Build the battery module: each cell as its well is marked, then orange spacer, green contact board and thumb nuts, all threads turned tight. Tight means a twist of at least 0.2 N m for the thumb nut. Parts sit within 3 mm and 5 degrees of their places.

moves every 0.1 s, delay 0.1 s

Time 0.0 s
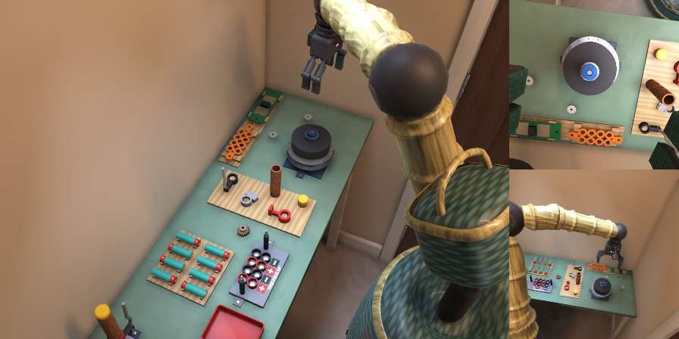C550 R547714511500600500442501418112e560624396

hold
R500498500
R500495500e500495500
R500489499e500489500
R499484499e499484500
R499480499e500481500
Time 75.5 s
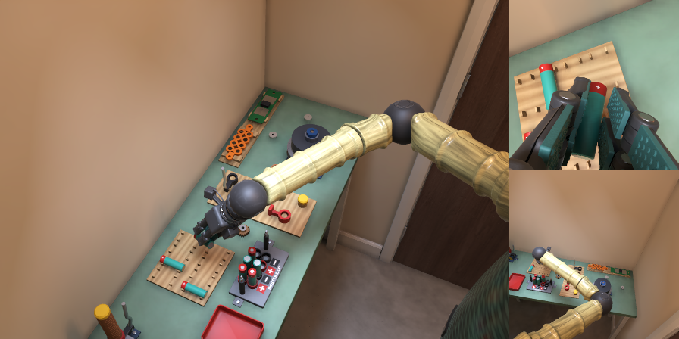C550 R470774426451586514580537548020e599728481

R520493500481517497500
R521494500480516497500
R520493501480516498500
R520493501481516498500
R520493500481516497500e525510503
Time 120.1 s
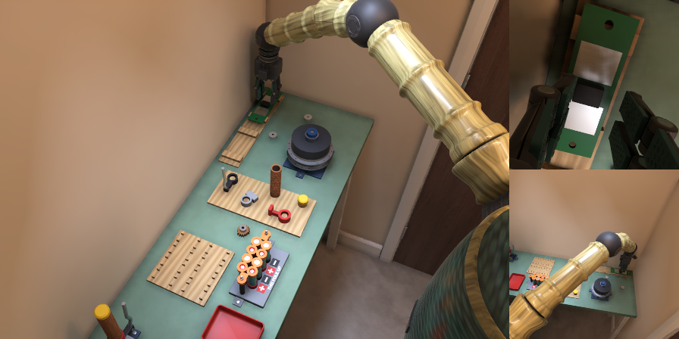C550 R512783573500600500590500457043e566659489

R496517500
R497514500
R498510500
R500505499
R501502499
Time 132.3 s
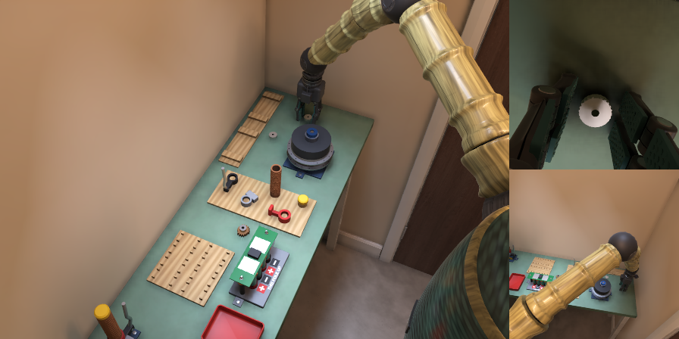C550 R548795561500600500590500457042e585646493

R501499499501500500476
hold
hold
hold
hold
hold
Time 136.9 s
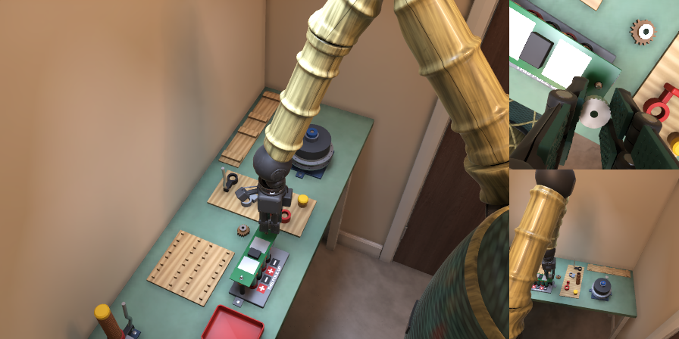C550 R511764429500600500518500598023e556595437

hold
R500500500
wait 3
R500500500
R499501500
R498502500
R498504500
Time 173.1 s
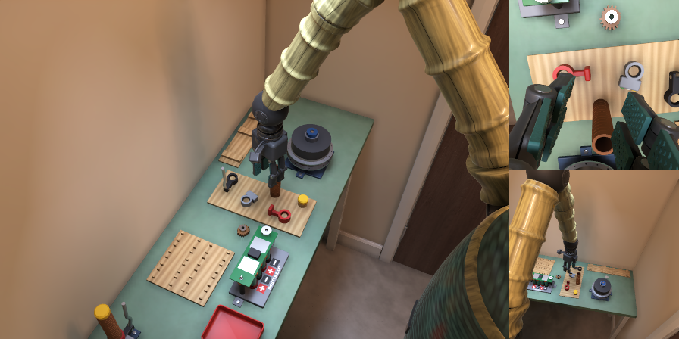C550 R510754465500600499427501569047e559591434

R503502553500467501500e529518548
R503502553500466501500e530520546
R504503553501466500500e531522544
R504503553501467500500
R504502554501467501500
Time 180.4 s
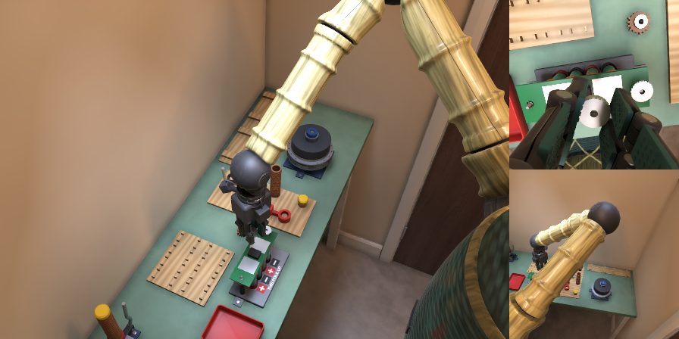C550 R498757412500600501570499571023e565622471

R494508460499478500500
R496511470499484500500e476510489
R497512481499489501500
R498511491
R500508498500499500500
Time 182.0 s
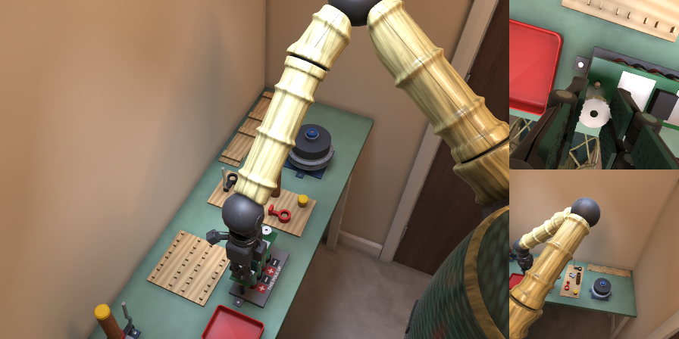C550 R495766395500600500543500590023e551627464

R497504501
R497504501
R498504501
R498504501
R498504501
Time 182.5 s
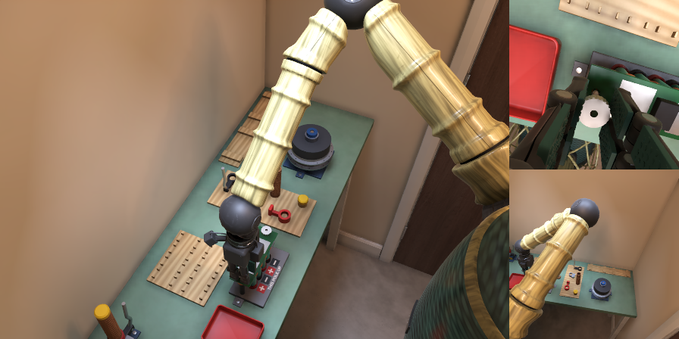C550 R493768396500600500543500590023e549629464

R498505501
R498505501
R498505500e498506502
R499505500
R500505500
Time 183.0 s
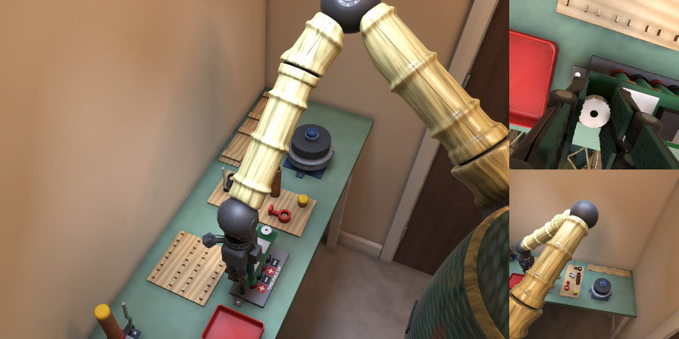C550 R492771396500600500543500590023e548631464

R500504500
R500504499
R500503500
hold
hold
R500502500500521500500
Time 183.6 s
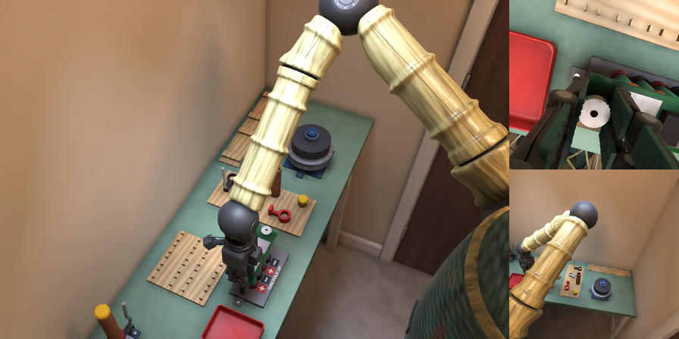C550 R492773396500600500543500590023e547632464

R500501500500543500500e496492492
R500501500500550500500
R500501500500551500500e495490488
R500501500500551499500
R500501500500550499500e495489487
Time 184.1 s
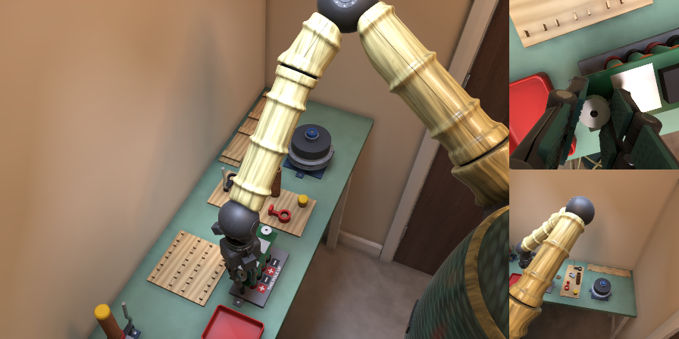C550 R492773396500600500591500541023e545628460

R501501500501550499500e494488485
R501501500501551499500
R501501500500551499500e493486480
R501501499500550499500e493486480
R501501499500550499500
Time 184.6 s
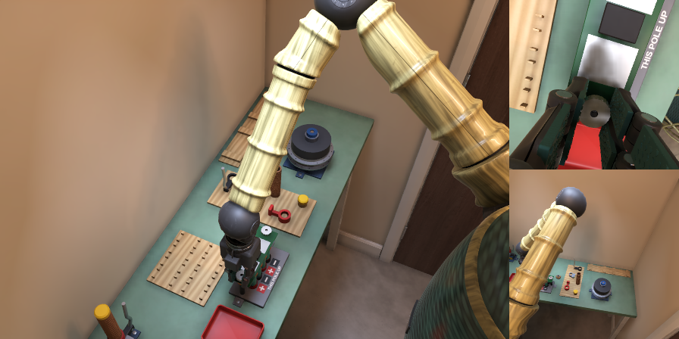C550 R492773396499600500580500440023e542619449

R501500499500550499500e491484474
R501500499500550499500
R501500499500550499500e491485470
R501500499500551499500
R501500499500551499500
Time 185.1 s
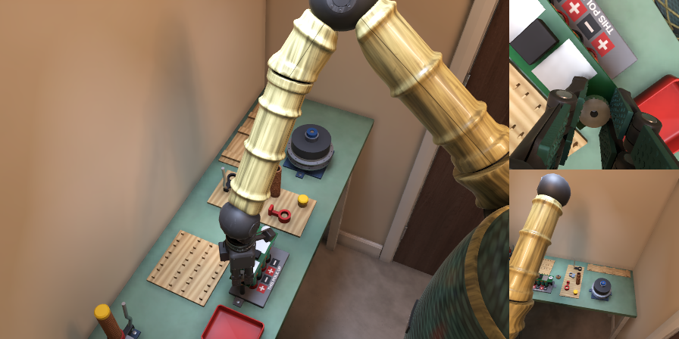C550 R492773396499600500496500400023e537609431

R501500498500550499500e492488467
R501500498500550499500
R501500499500550499500
R501500498500550499500
R501500498500550499500
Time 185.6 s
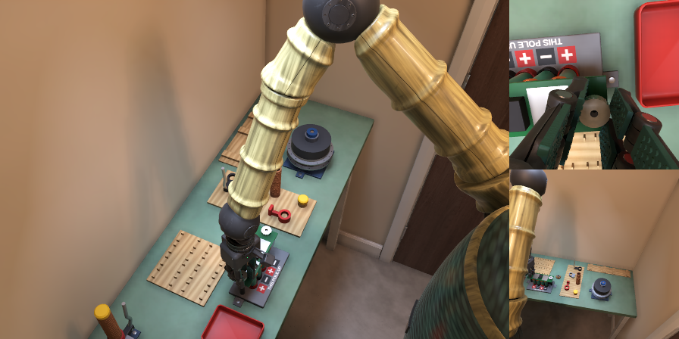C550 R492773396499600500421500439023e534604416

R501500498500550499500e494496475
R501500499500550499500
R501499499500550499500
R500499499500550499500
R500499499500547499500
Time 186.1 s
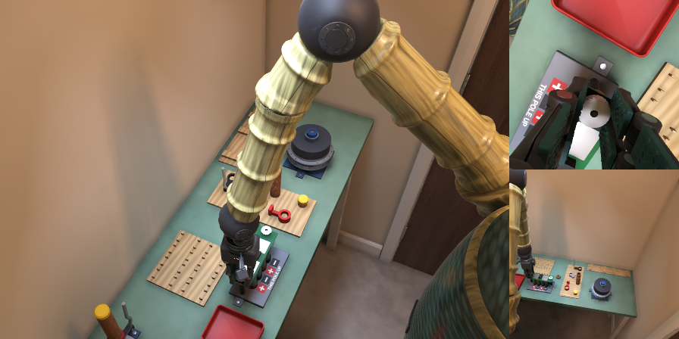C550 R492773396500600500405500530023e531601400

R500499499500529499500
hold
hold
R500499499500499500510
hold
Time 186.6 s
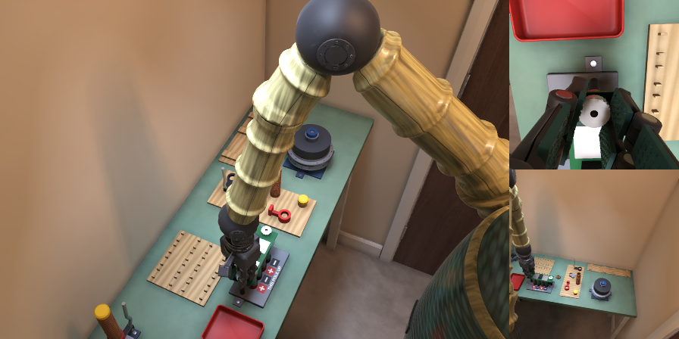C550 R492773396500600500428500569023e530601394

hold
hold
R501500500500496500500
R501500500500478500500e503501515
R500500499500458500500
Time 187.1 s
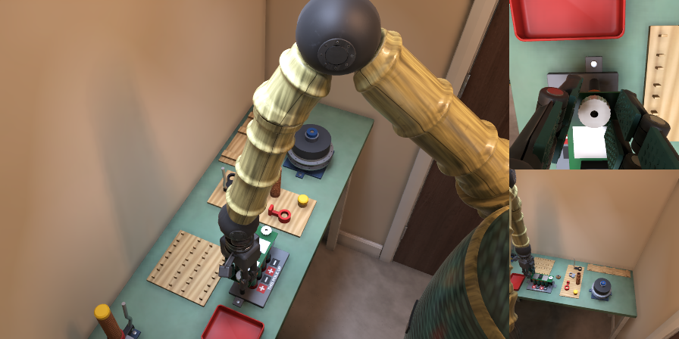C550 R492772396500600501422500563033e531601396

R500500500499448500500
R500500500500446500500
R500500500500447500500
R501500499500448500500e506506533
R500500500500447500500
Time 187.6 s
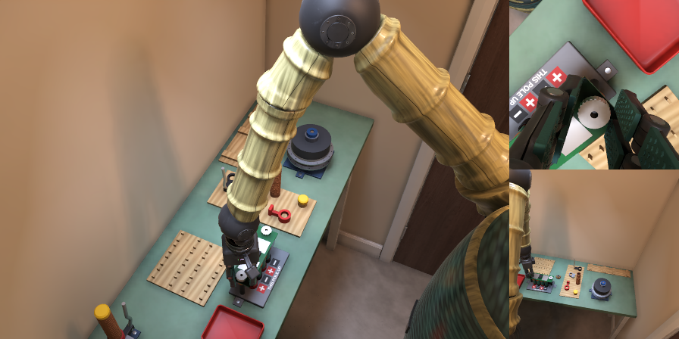C550 R492773396500600500405500470033e533603412

R500500501500447500500
R500500500499448500500e509512539
R500500499499448500500e510515542
R500500500500447501500e510516541
R501500501500447501500
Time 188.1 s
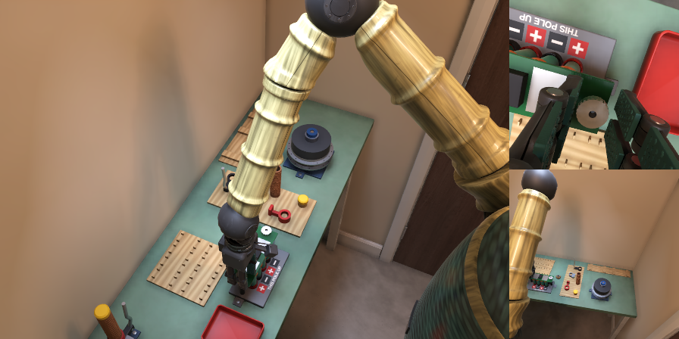C550 R492773396500600500466500406033e537608428

R500499500500447500500
R500500499500447500500e509519533
R500500499500447500500
R500500500500447500500e508518527
R500500500500447500500
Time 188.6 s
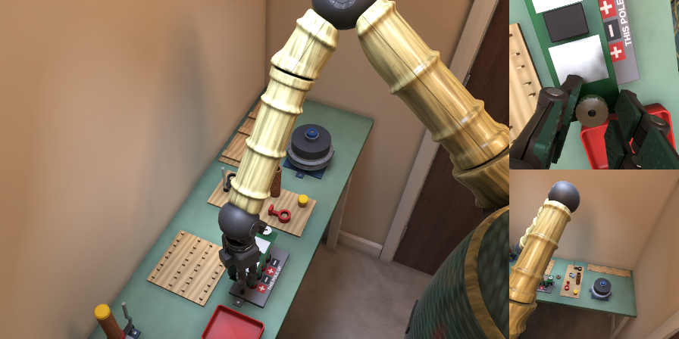C550 R492773396500600500563500422033e541618447

R500500500499447500500e508517522
R500500499499448501500
R500500500500449501500e506514516
R500499499500450500500
R500500499500450500500e504513513
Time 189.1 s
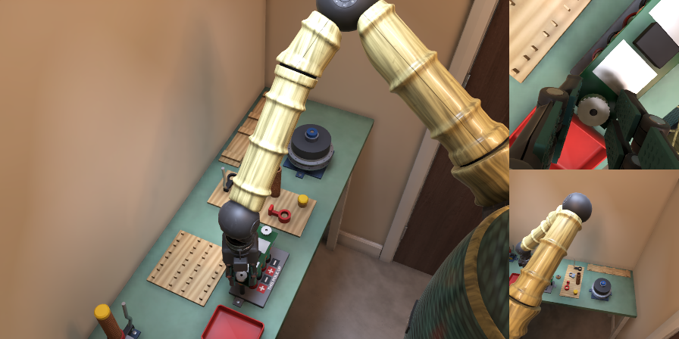C550 R492772396500600500599500511033e545626458

R499500500500449501500
R500501500500449500500e504512512
R500500500500449500500
R500500500500450500500e504510509
R500500499500450500500
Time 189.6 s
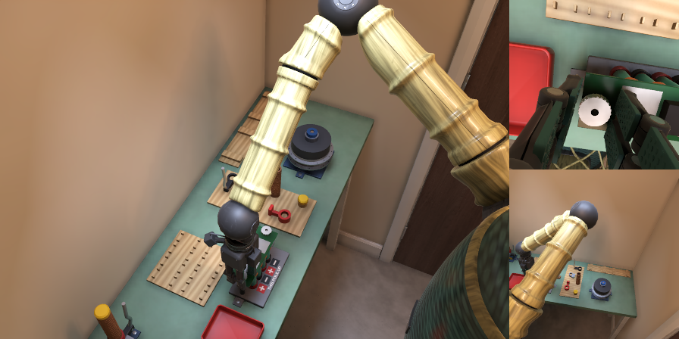C550 R492773396500600500546500589033e547633465

R500500499499449500500e503509508
R500499500499449500500
R500500500500449501500e504508508
R500500499500459501500
R500500500500480500500
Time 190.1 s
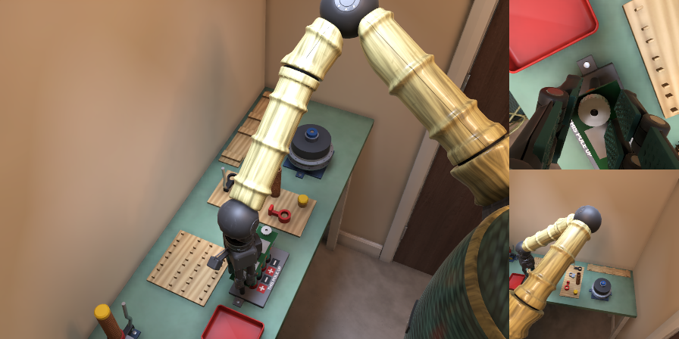C550 R492773396500600500452500588033e549637469

hold
hold
R500500500500500500500
hold
R500500499500500500485
hold
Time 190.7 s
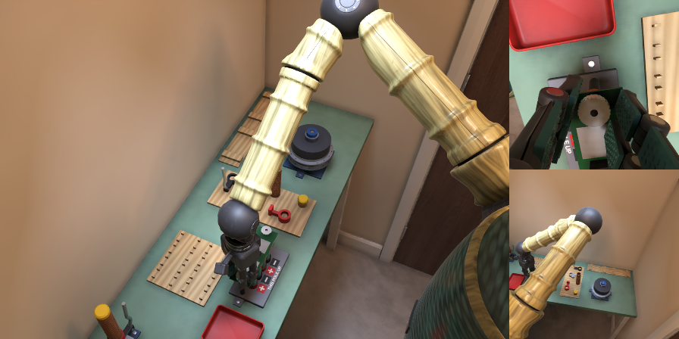C550 R492773396500600500437500578033e549638469

hold
hold
R501500499500510500500
R501500499500530500492
R501500499500545499500e492478481
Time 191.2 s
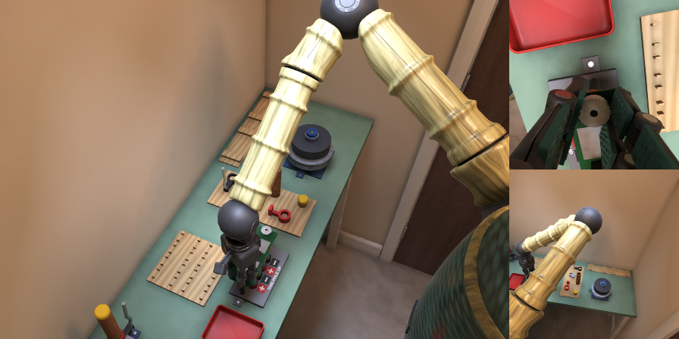C550 R492773396500600500448500585024e549636468

R501500499500551499500
R501500499501552499500
R501500499500551500500e495487487
R501500499500551500500
R501500499500551499500e494488485
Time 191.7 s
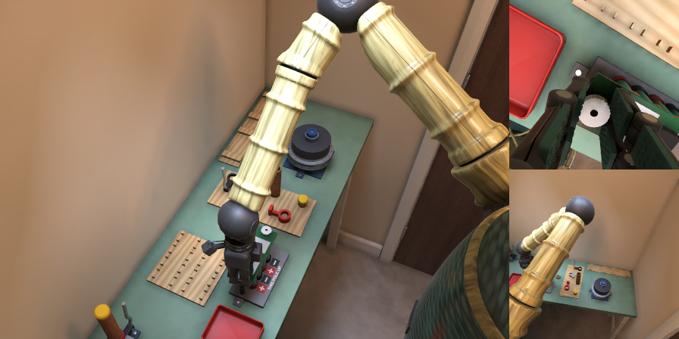C550 R492773396500600500531500595024e546628460

R500500499500551499500e495488485
R501500499500552499500e494487483
R501500499501553499500e492485480
R501500499501553499500
R501500499500553499500
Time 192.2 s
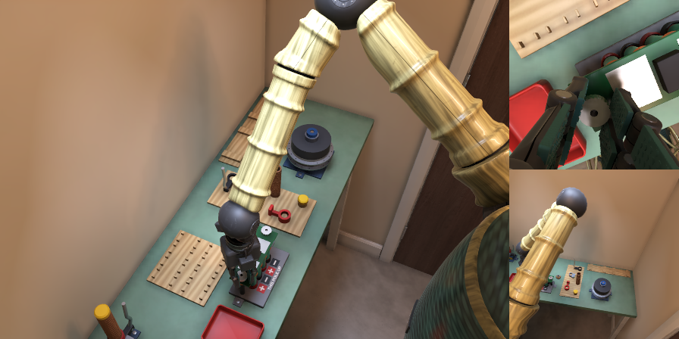C550 R492773396500600500597500526024e543620451

R501500499500553499500e491483471
R501500499501553499500e491483469
R501500499501553499500
R501500499500553499500
R501500499500554499500
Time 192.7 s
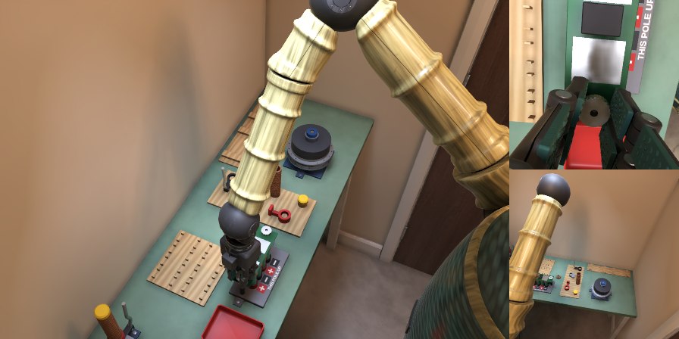C550 R492773396499600500573500432024e538610435

R501501499500554499500e490487462
R501501499500553499500
R500501499500553499500
R500501499500553499500
R500501499500552499500
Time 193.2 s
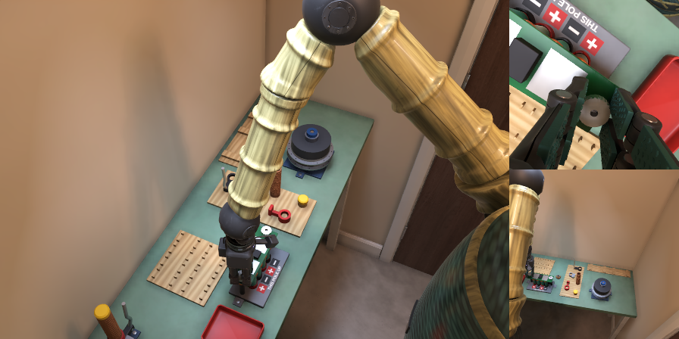C550 R492773396499600500479500402024e534603414

R500501499500550499500e495497478
R500501499500548499500
R501501499500549499500
R501501499500551499500e495499477
R500501499501552499500
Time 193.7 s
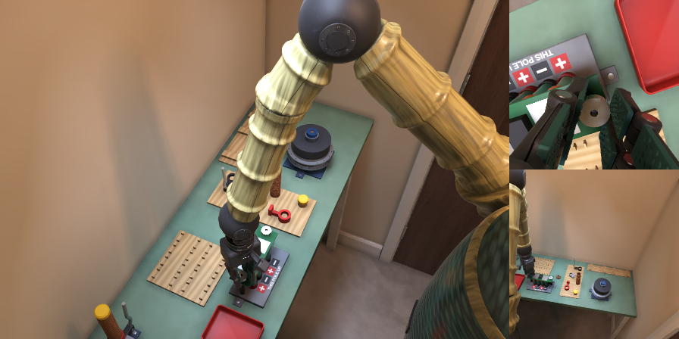C550 R492773396500600500407500462024e531601400

R501501499500553499500
R501501499500553499500e495501479
R501501499500552499500
R501501499500537499500
R500501499500515499500
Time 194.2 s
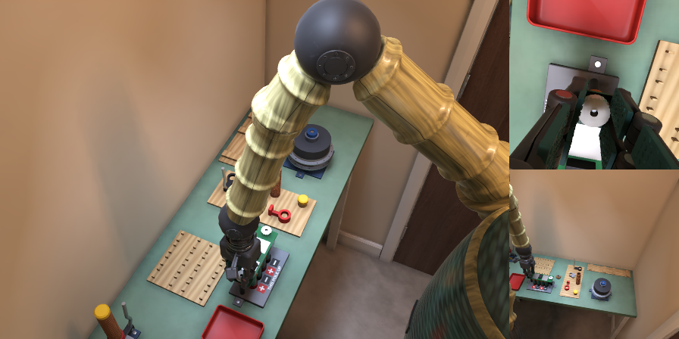C550 R492773396500600500419500558023e529601388

hold
hold
R501501500500499500510
hold
hold
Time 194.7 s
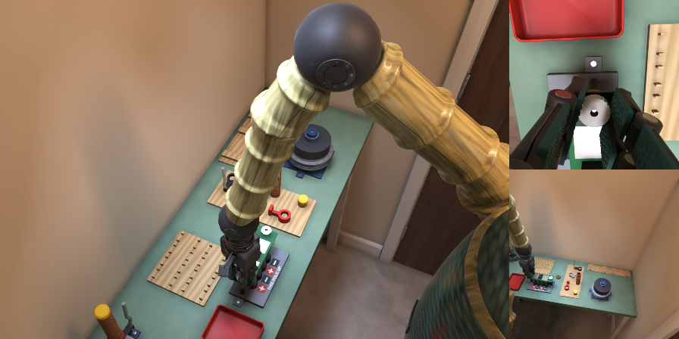C550 R492773396500600500428500569030e529601386

hold
R500500499500493500500
R500500499500473500500
R500500500500455500500
R500500500500448500500e504500524
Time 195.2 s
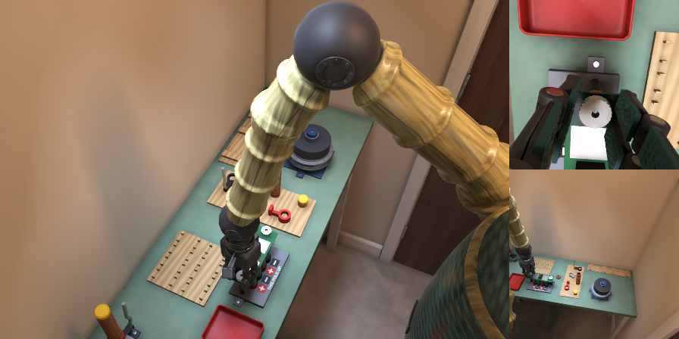C550 R492773396500600500416500554034e529601388

R500500500500447500500
R500499500500447500500
R500499499500447500500
R500500499500448500500
R500500500500448500500e505504529
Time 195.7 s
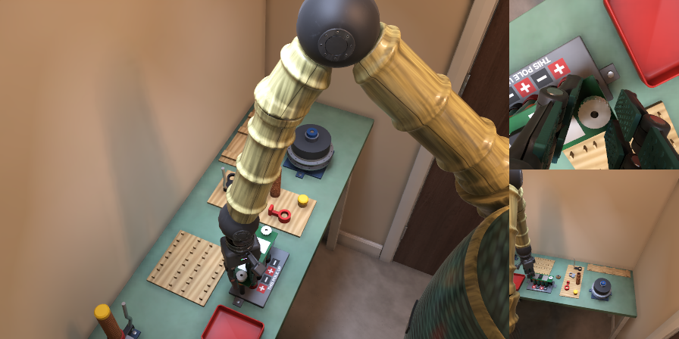C550 R492773396500600500415500448034e531602403

R500500500500448500500
R500500500499448500500
R500500500499447500500
R500500500500447501500
R500500500500448501500e509512537
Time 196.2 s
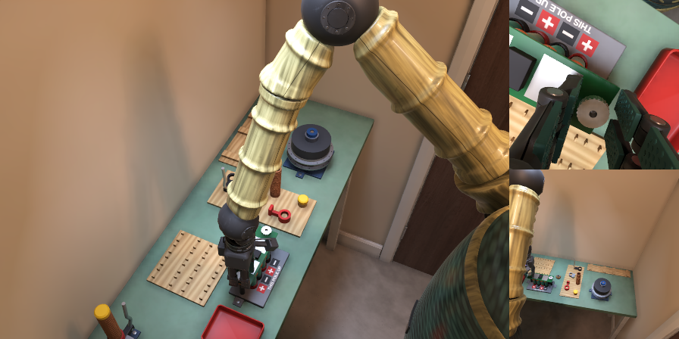C550 R492773396500600500499500400034e535605421

R500499499500448500500
R500500500500447500500
R500500500500447500500
R500500499500448500500e509521536
R500499499500448500500
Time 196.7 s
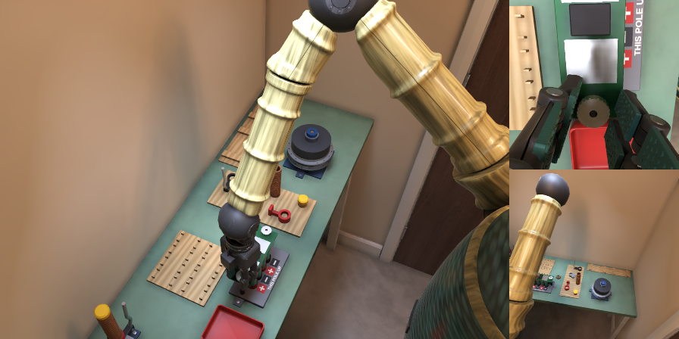C550 R492773396500600500585500447034e540615442

R500500500499447500500
R500500500499447500500e508518526
R500500500500447501500
R500500500500448501500e507515519
R500500499500449500500
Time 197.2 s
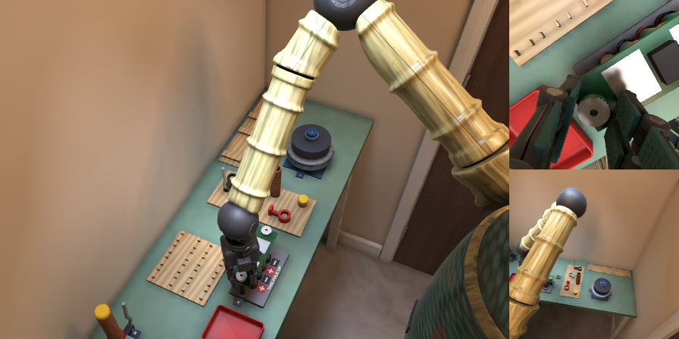C550 R492773396500600500594500535034e543622453

R500500500500454500500e505513515
R500500499500473500500
hold
R500499499500499500500
hold
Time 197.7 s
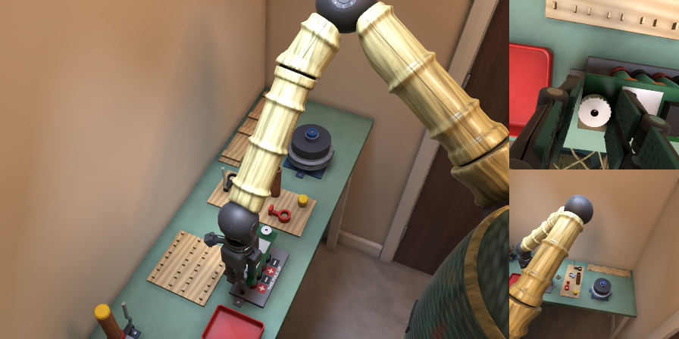C550 R492773396500600501555499584034e545627459

hold
hold
R500500500500500500485
hold
hold
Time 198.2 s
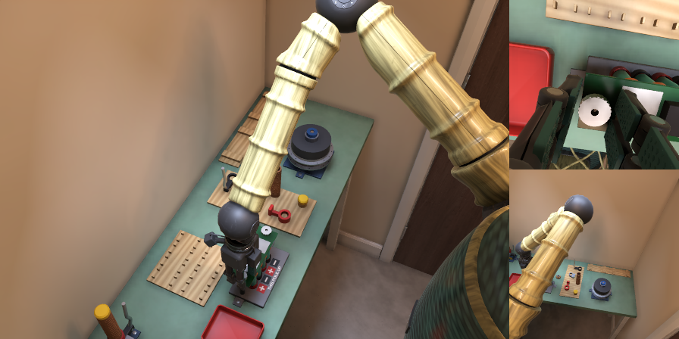C550 R492773396500600500554500584032e545627459

hold
R500500499500501500500
R500500499500514500492
R500500499500534500500e497492491
R500500499500547500500
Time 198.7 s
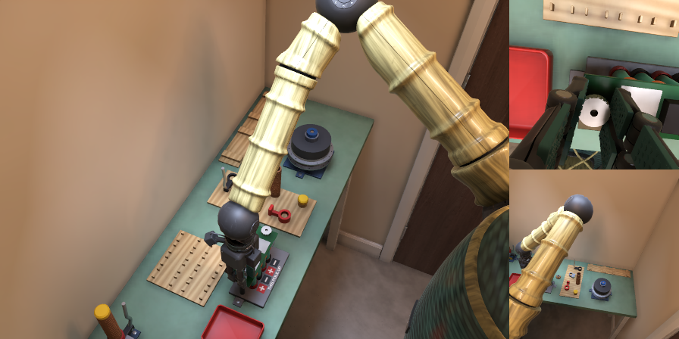C550 R492773396500600500562500579023e545627458

R500500499500552500500e494486483
R500500499500553500500
R501500499500553499500e493485479
R501500499500553499500
R501501499500553499500e491484473
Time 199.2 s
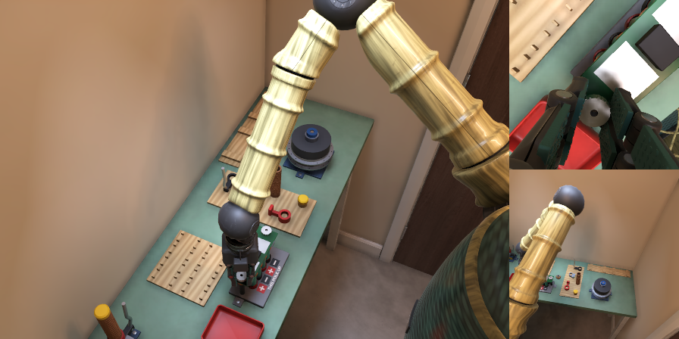C550 R492773396500600500600500494023e542619449

R501501499500553499500
R501501499500552499500e490484467
R501501499501552499500e490485466
R501501499501553499500
R501501499500553499500
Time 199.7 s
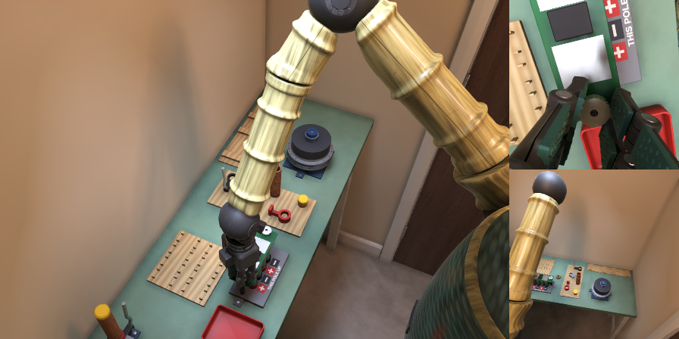C550 R492773396500600500539500408023e536608428

R501501499500553499500
R501501499500553499500
R501501499500553499500
R501501499501553499500e492495469
R501501499501553499500
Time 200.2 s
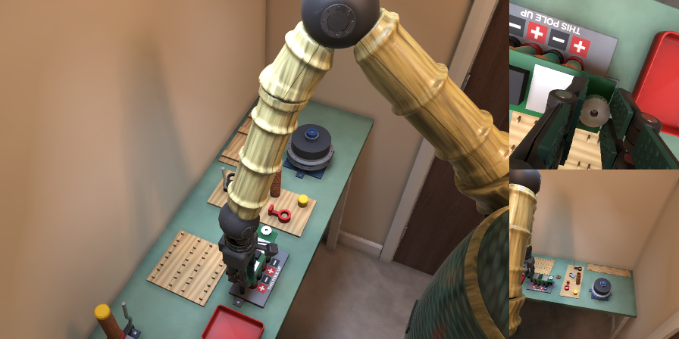C550 R492773396499600499450499413023e533603411

R501501499500553499500
R501501499500552499500
R501501499500552499500
R501501499500553499500
R500501499500541499500
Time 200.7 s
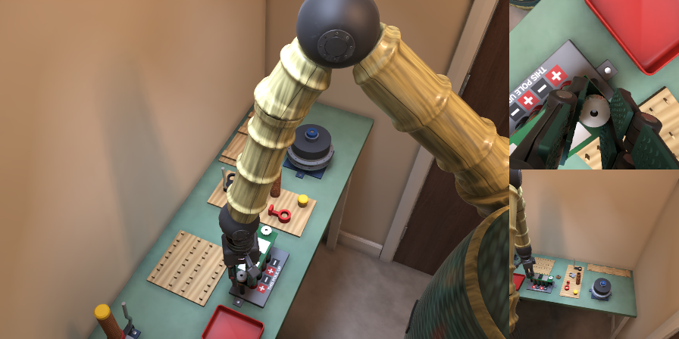C550 R492773396499600500400499507023e530601394

R500501499500519499500
hold
hold
R500501499500499499510
hold
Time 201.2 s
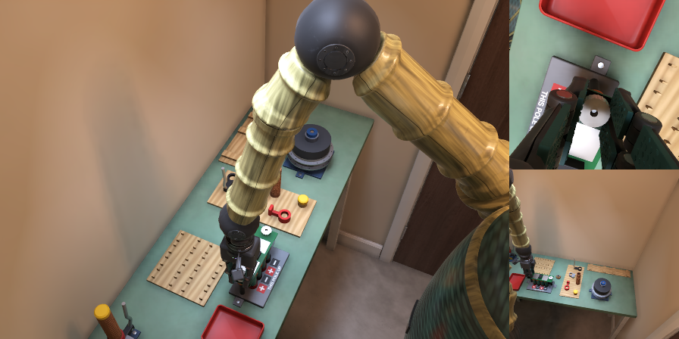C550 R492773396500600500406500534023e529601392

hold
hold
R501500500500496500500
R501500500500478500500
R500500500500459500500e504501520
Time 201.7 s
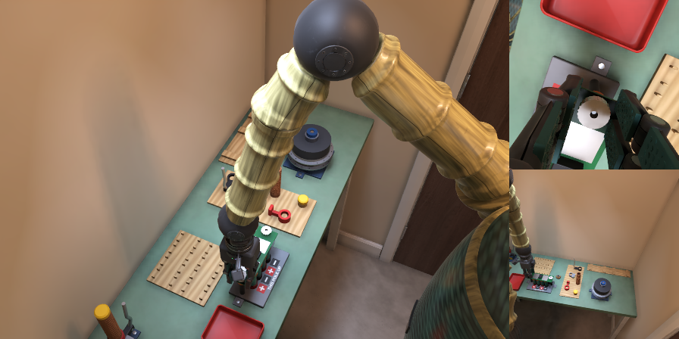C550 R492773396500600500405500532033e529601392

R500500500500451500500
R500499500500449500500
R500499500500449500500
R500500499499449500500
R500500500499450500500e506505532
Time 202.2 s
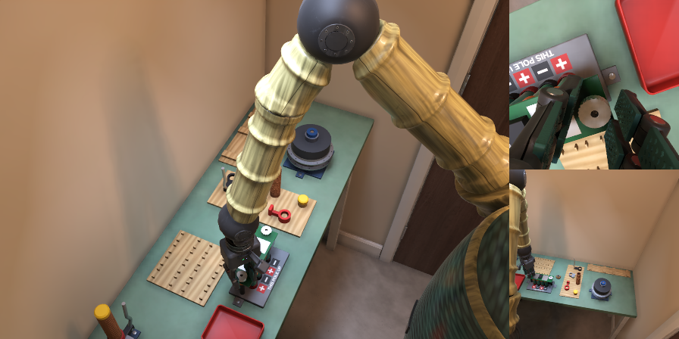C550 R492773396500600501416501445033e531602403

R500500500500450500500
R500500500500450501500e507508533
R500500499500449501500
R500500500500449500500
R500500500500450500500
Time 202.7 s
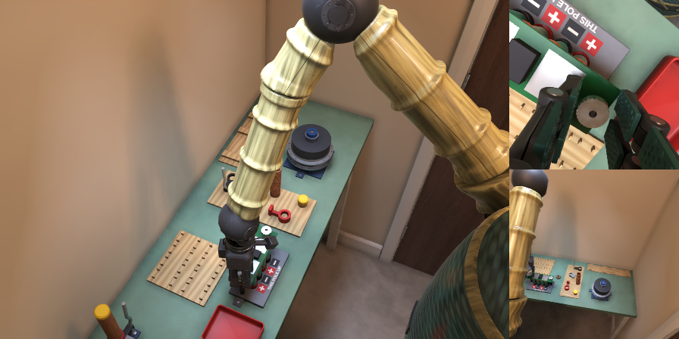C550 R492773396500600500499500400033e535606421

R500500500500450500500e510517540
R500500499500449500500
R500500500499449500500
R500500500499450500500
R500500499500450500500e508517528
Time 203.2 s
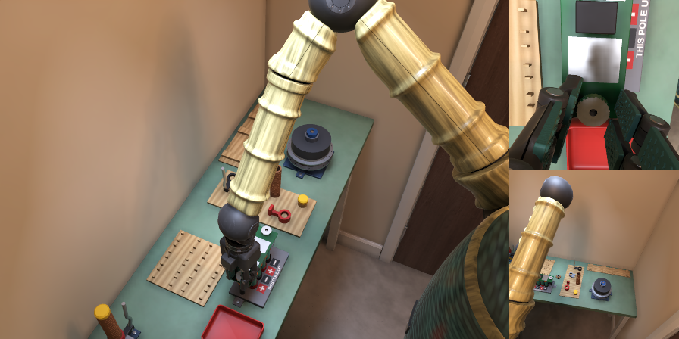C550 R492773396500600500587500451033e540617445

R500499499500449501500
R501500500500449501500
R500500500500450500500e506516520
R500500499500449500500
R500500500500449500500e506514517
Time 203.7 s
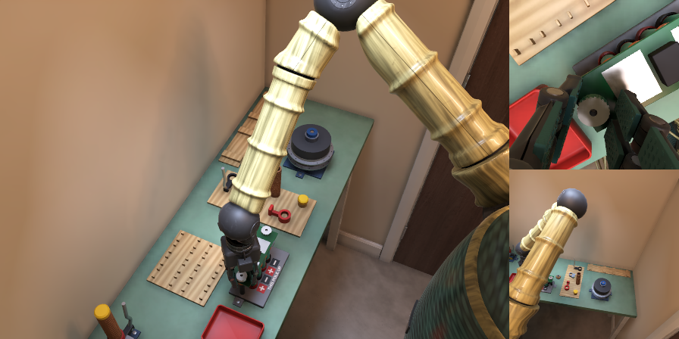C550 R492773396500600500593500536033e543623454

R500500500500449500500
R500500500500453500500
R500500499499471500500e503508509
R500500499
R500500500500499500500
